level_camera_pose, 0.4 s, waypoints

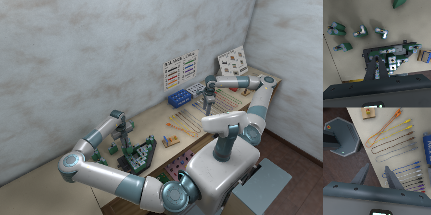R 289 905 958, 0 100 0, -12 0 99, 60. L -279 940 697, 0 100 0, 80 0 60, 11. Base. Camera 1093, -3 66 75, 100 5 0
R572726490500600500488500599060 L430735424500600500580500560011 B500500500

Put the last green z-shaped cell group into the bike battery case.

L430749424500600500580500560000
